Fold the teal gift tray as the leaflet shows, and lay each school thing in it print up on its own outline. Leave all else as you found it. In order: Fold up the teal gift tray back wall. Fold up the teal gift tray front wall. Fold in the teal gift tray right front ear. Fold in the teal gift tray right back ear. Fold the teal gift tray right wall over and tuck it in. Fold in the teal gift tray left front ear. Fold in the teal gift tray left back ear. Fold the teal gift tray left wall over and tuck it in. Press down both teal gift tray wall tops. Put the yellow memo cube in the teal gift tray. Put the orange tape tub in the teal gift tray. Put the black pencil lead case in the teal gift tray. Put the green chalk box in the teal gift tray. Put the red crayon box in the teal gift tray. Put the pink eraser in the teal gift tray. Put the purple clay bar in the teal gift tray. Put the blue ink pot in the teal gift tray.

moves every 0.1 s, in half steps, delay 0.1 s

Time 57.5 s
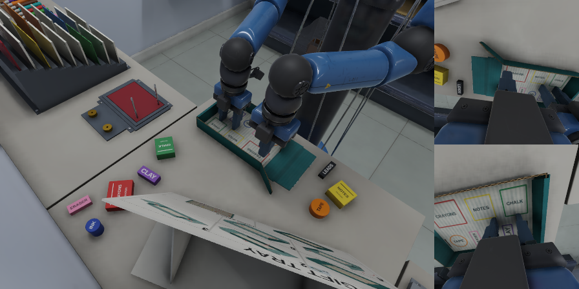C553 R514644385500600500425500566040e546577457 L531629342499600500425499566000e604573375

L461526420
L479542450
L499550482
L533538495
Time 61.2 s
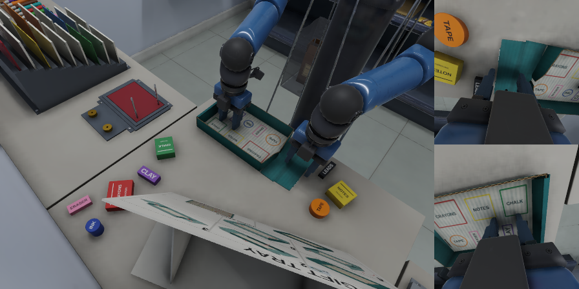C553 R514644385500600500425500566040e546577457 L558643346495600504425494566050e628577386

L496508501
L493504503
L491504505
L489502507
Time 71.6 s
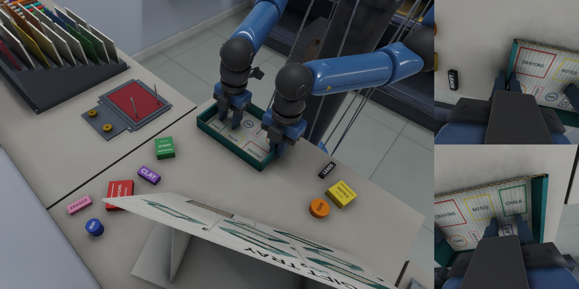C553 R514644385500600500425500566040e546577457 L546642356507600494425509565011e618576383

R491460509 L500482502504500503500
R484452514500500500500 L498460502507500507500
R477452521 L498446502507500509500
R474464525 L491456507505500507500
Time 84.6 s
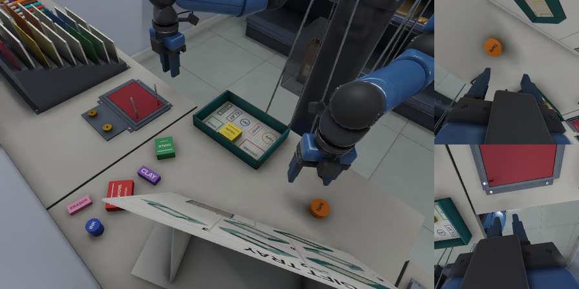C553 R468626418500600499425500566026e541577451 L559626324500600501400500502068e619576377

L536500461498476500500
L517500478498484500500
hold
L500498500
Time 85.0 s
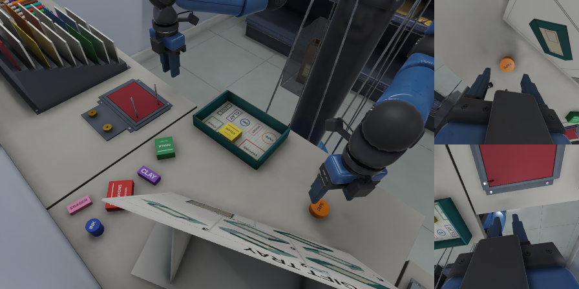C553 R468626418500600499425500566026e541577451 L566627316499600500401499487068e619576376

hold
hold
hold
L498534500
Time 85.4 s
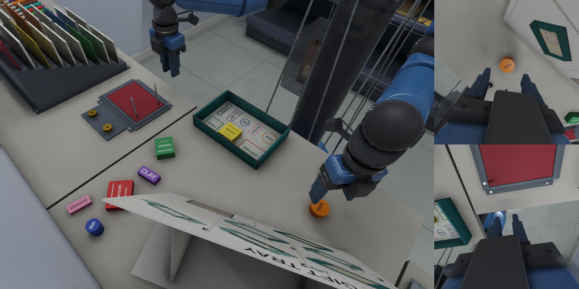C553 R468626418500600499425500566026e541577451 L566626317500600500401500487068e619576376

L498566498
L500570498
L500556500
L500536500500500500500
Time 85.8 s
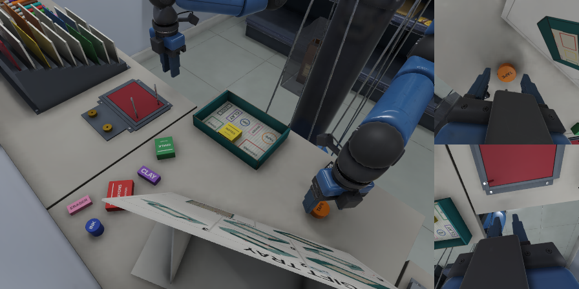C553 R468626418500600499425500566026e541577451 L566639316500600500401500487068e619576376

L500518500
L500506500
L502502502
hold
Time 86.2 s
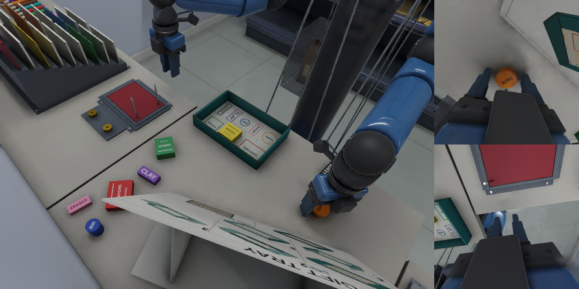C553 R468626418500600499425500566026e541577451 L566643316500600500401500487068e619576375

L500500500500500500472
hold
hold
hold
hold
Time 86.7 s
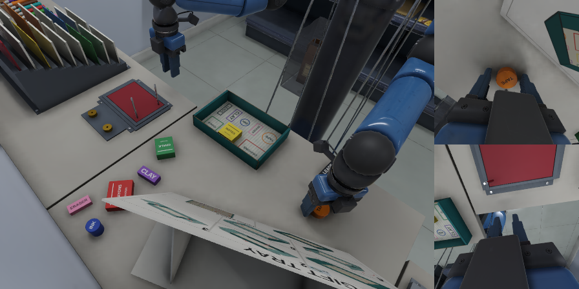C553 R468626418500600499425500566026e541577451 L566643316500600500401500487050e619576375

hold
hold
hold
L500498500500500500497
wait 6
L500486500
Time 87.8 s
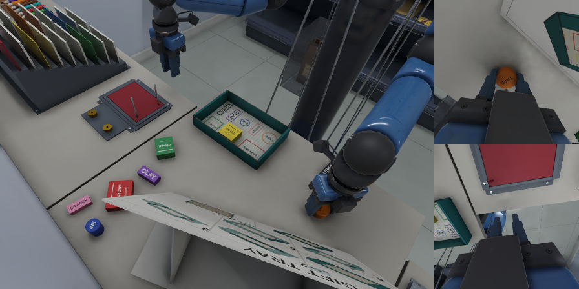C553 R468626418500600499425500566026e541577451 L566643316500600500401500487042e619576375

L500472500
L502462502
L499454506500498500500
L491450523500488500500
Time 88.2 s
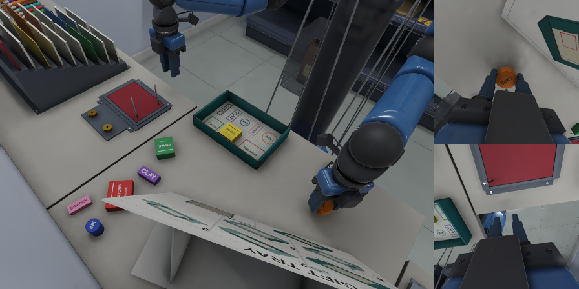C553 R468626418500600499425500566026e541577451 L566635317500600500401500487042e620576376

L479454546500476500500
L470462570500470500500
L465470588502468500500
L462482594502468500500
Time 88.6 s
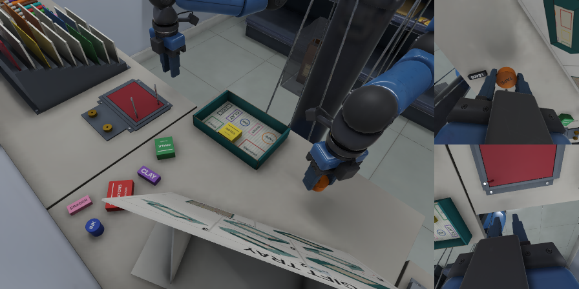C553 R468626418500600499425500566026e541577451 L560626331500600500406500466042e622577381

L460494597500468500500
L458500599500468500500
L460502597502470500500
L460500597502470500500
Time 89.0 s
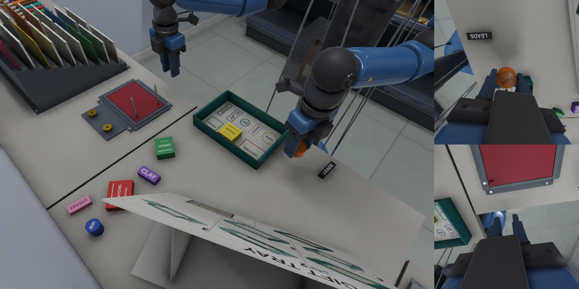C553 R468626418500600499425500566026e541577451 L551625353500600499417500444042e624577384

L460500595502468500500
L467500578502468500500
L476500555502472500500
L488500529502482500500
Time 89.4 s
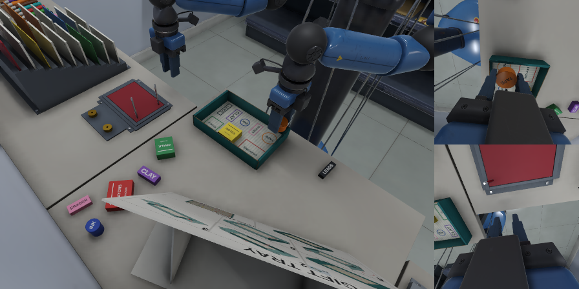C553 R468626418500600499425500566026e541577451 L544625370501600500432500427042e621577385

hold
L500500500
hold
L498506500
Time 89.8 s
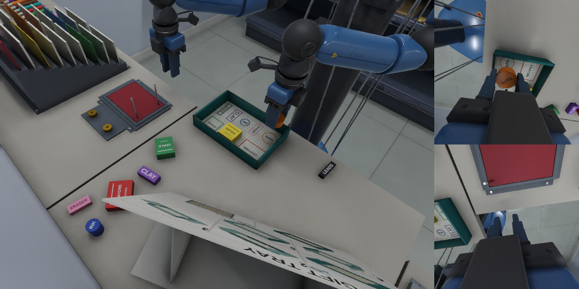C553 R468626418500600499425500566026e541577451 L543625371500600500434501425042e621577385

L496534497
L494564497
L498570500
L502558502500500502500
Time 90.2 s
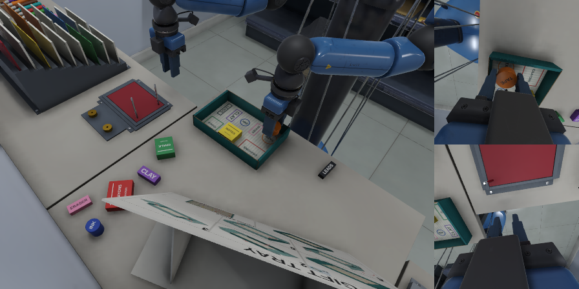C553 R468626418500600499425500566026e541577451 L542637371501600501434501425042e621577385

L504538503
L504520503500500502504
L502508502
L500502500
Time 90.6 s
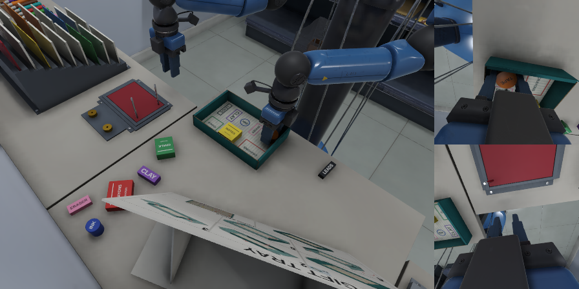C553 R468626418500600499425500566026e541577451 L543643371500600500434500425043e621577385

hold
hold
hold
L500484500
L500466500
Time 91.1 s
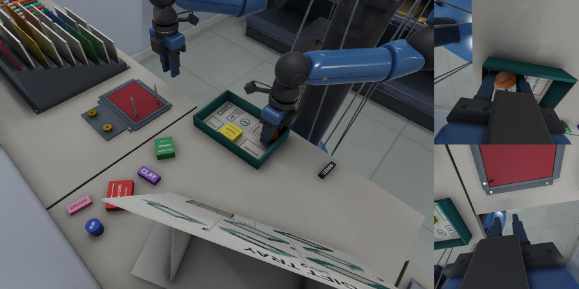C553 R468626418500600499425500566026e541577451 L543642371499600500434500425046e622577385

L500454500
L502448500500502498494
L509460495500516498500
L514480490502530500500
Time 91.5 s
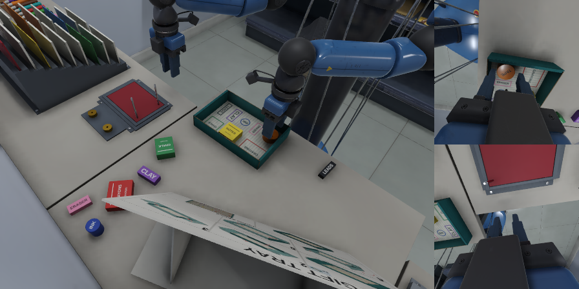C553 R468626418500600499425500566026e541577451 L543632371500600500432500426046e622577385

L520488485504536501500
L525486481504538499500
L527486480504536499500
L527488480504536501500
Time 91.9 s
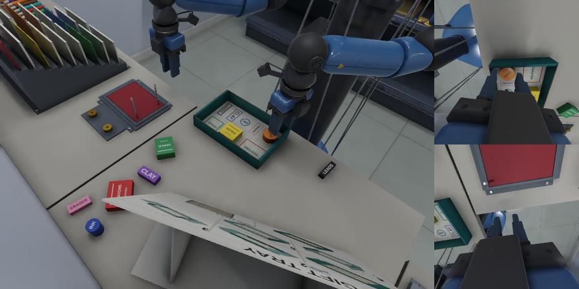C553 R468626418500600499425500566026e541577451 L548629367500600503415502448040e625577385

L527490480502536500500
L527492480502536500500
L527494478504536501500
L529498478504536499500
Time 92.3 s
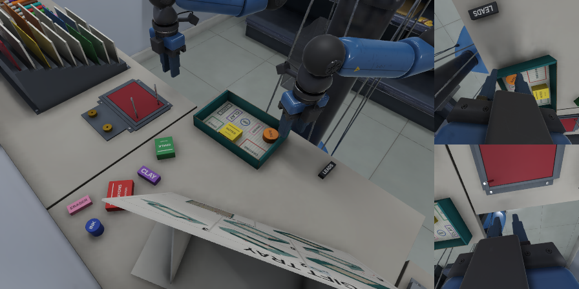C553 R468626418500600499425500566026e541577451 L554627363501600506404502473040e628577386

L529500480502538498500
L529500480502538500500
L529500478502536500500
L529500478504536499500
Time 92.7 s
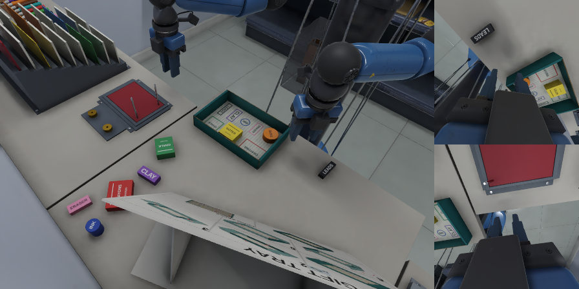C553 R468626418500600499425500566026e541577451 L560627358503600508400503502040e631577387

L529500478504536499500
L527500478502536500500
L527498478502536500500
L529498478504536499500
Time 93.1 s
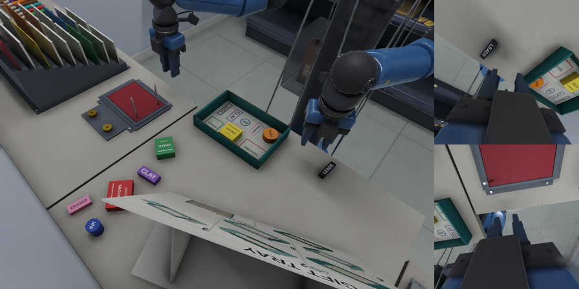C553 R468626418500600499425500566026e541577451 L567627353505599509405502530040e632577388

L529500478504538499500
L529500478502538500500
L529500478502536500500
L527500480504536499500
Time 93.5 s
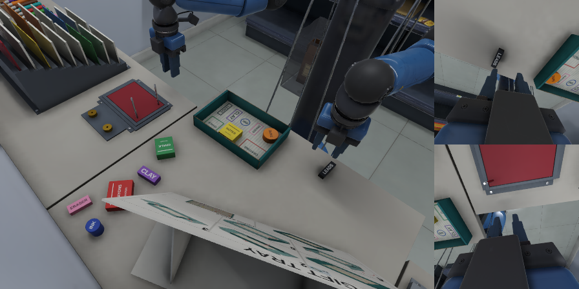C553 R468626418500600499425500566026e541577451 L573627348508599510415501553040e632577389

L523500483504536499500
L516500488502534500500
L509500493500522500500
hold
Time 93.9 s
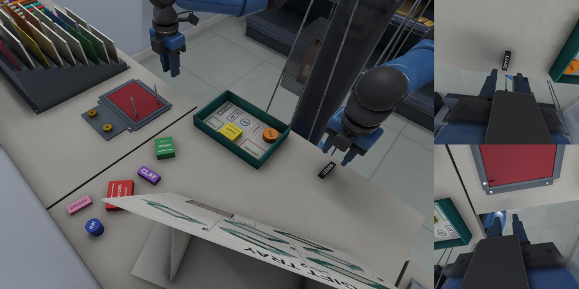C553 R468626418500600499425500566026e541577451 L578627344511599510434500575040e633577389

hold
hold
L502532502500494500500
L501564504500490500500
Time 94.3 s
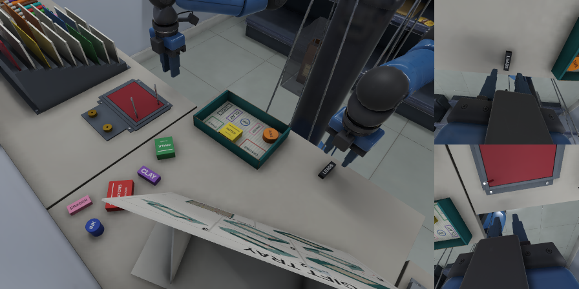C553 R468626418500600499425500566026e541577451 L578630344511599510434500575040e633577390

L502568502
L500556500
L498536500
L498518500
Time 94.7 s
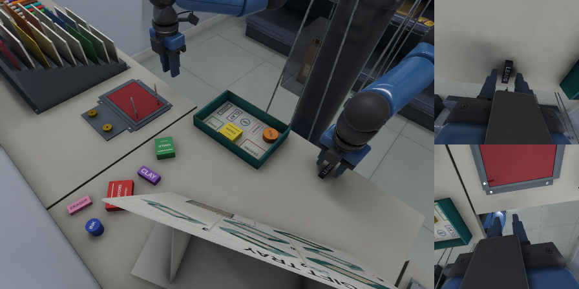C553 R468626418500600499425500566026e541577451 L578642345511599510432500573040e633577390

L500506500
hold
L500498500500500500472
hold
L500500500
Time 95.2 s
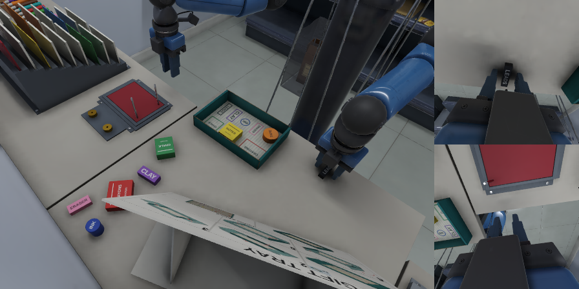C553 R468626418500600499425500566026e541577451 L578643345511599510432500573040e633577390

hold
hold
hold
hold
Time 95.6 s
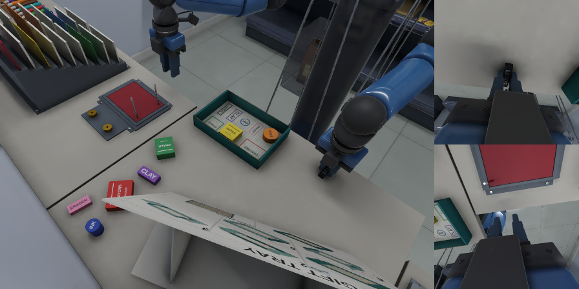C553 R468626418500600499425500566026e541577451 L578643345511599510432500573015e633577390

hold
L500500500500500500496
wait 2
L500486500
L500472500
L502460500
L497452504
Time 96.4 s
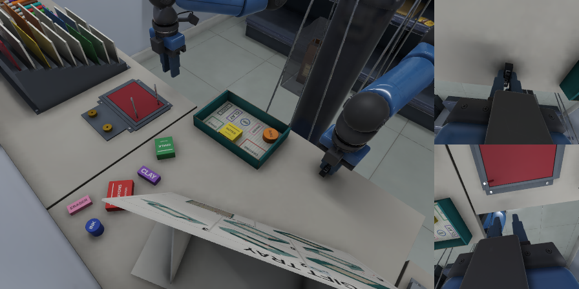C553 R468626418500600499425500566026e541577451 L578639345511599510432500573015e633577390

L479452517502498502500
L459456534504496503500
L438462550504496503500
L422470562505496505500
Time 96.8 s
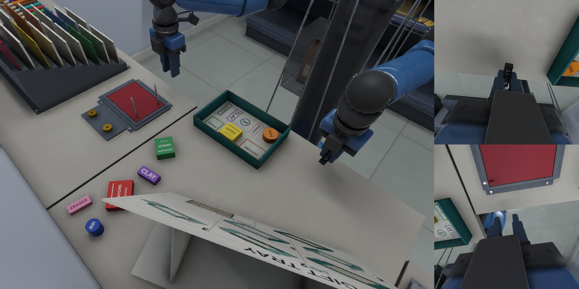C553 R468626418500600499425500566026e541577451 L574630348510599511431499572015e632577389

L416484567
L415496571506496503500
L413498570505496505500
L413498570505496505500
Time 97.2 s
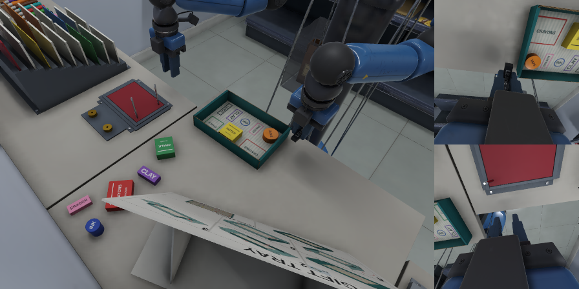C553 R468626418500600499425500566026e541577451 L556626363507599514429495570015e625577385

L413500570503496505500
L413500570503496505500
L413500570505496505500
L413500570505496505500
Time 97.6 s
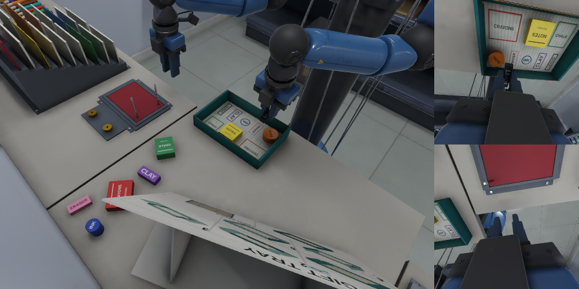C553 R468626418500600499425500566026e541577451 L534625381504599517427491568015e609575383

L411500570503496505500
L416500567503496507500
L432498555505496507500
L450498539
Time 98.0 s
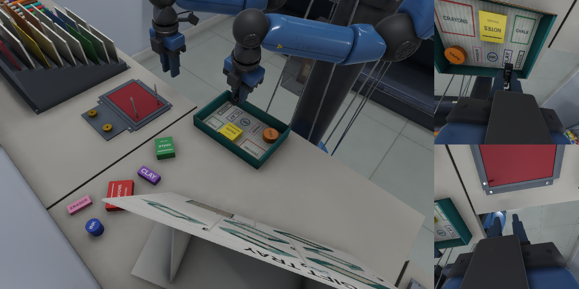C553 R468626418500600499425500566026e541577451 L516625396500598519425487565015e594570386

L473500520502498502500
hold
hold
hold
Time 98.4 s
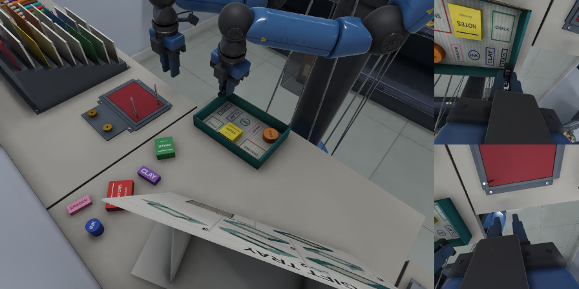C553 R468626418500600499425500566026e541577451 L511625400498598521425485564015e592569387

hold
hold
L505534497
L507566493
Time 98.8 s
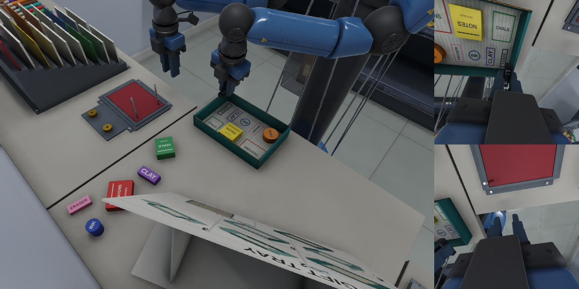C553 R468626418500600499425500566026e541577451 L511626399498598521425485564015e592569387

L503568496
L496556501
L495538503
L498520502500500502510
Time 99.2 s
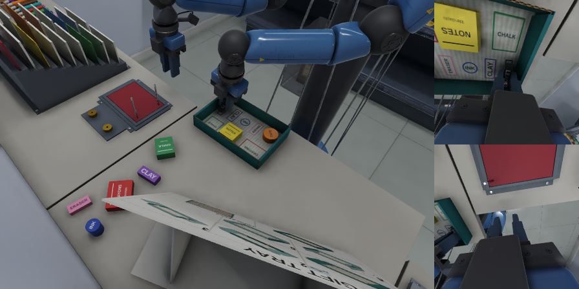C553 R468626418500600499425500566026e541577451 L511641399499598521425485564015e590568386

L500508502500500500504
hold
L500500500
hold
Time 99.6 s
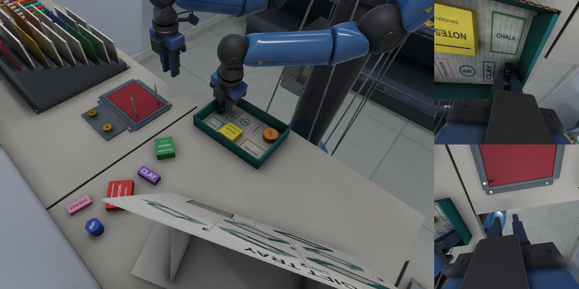C553 R468626418500600499425500566026e541577451 L511642399499598521425485564019e590568387

hold
hold
hold
L500484500
R503500496500502500540 L500468500
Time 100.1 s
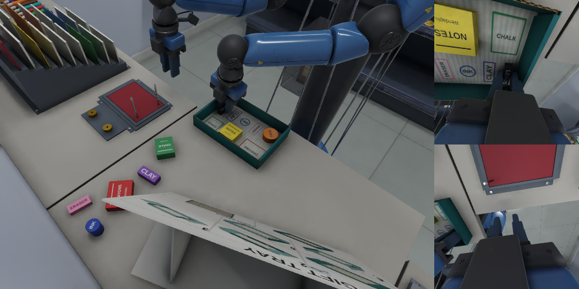C553 R468626418500600499425500566026e541577451 L511642399499598521425485564019e590568386

R513500480500510500540 L500454500
R528500460500518500540 L504448499500500502500
R543498439500522500540 L522452485497500504500
R553498423500522500540 L543462470495500503500
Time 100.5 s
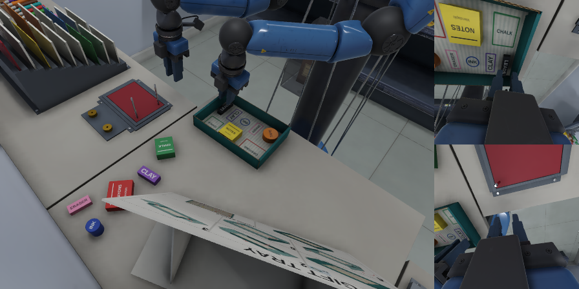C553 R474626410500600500433500574026e542577451 L513630398497598520425485564019e594570386

R553498413500522500540 L561472456493500503500
R545500410500522500540 L574478448493500505500
R526500405498522500540 L579488443493500505500
R504500402498524500527 L579498443493500505500
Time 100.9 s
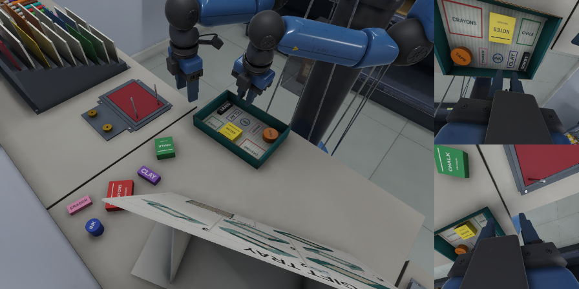C553 R483626390499600500447499585066e539577447 L528625387493599515425485565019e611575385

R482500402498524500500 L579502443493500505500
R465500406498522500500 L581502443493500503500
R452500410498522498500 L581502443492500503500
R449500418498522500500 L579502445491500505500
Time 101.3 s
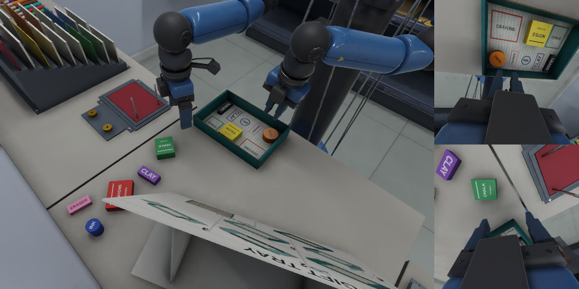C553 R476626369500600500463500593080e526573431 L546625374489599510426486565019e629577386

R457500433500522500500 L579502445493500505500
R470498453500520500500 L581500443493500505500
R485498478498512502500 L581500443491500505500
R497498493498504502500 L581500445491500505500
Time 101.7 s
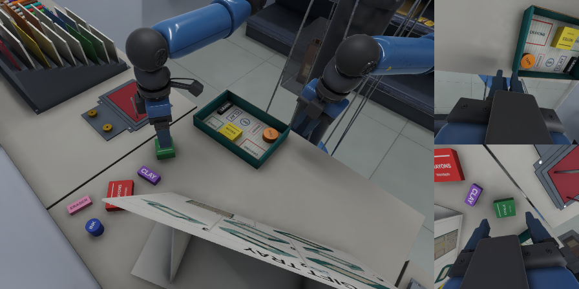C553 R469626358500600500476500597080e519568421 L564626361485599505426485566019e644575394

L581500445492500503500
L576502446492500503500
L561502454493500505500
L543500466493500505500
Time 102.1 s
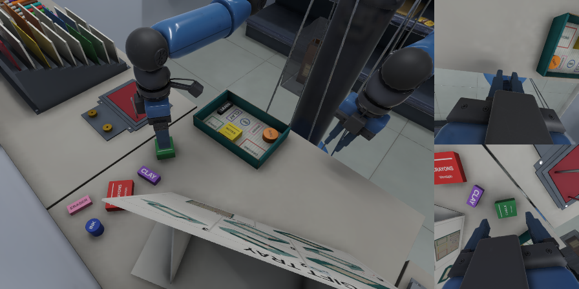C553 R470626358499600500477500597080e519568421 L580626350481598500427486567019e649573405

L523500481
hold
R500500502
hold
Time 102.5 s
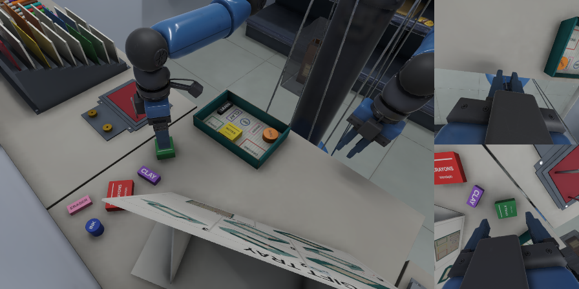C553 R469626358500600500476500597080e519568421 L583626348480598498427487567019e648572408

R500504500
R500528500
R498552498
R498554498
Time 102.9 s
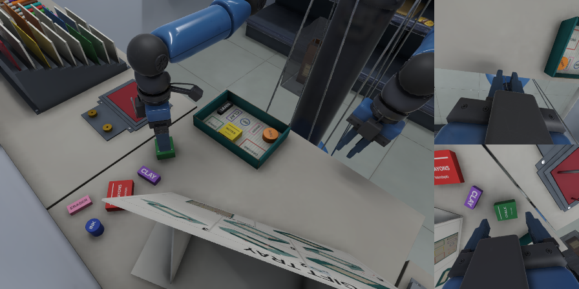C553 R469632358500600500476500597080e519568421 L583626348480598498427487567019e648572408

R500546500
R500532500
R500516500
R500506500
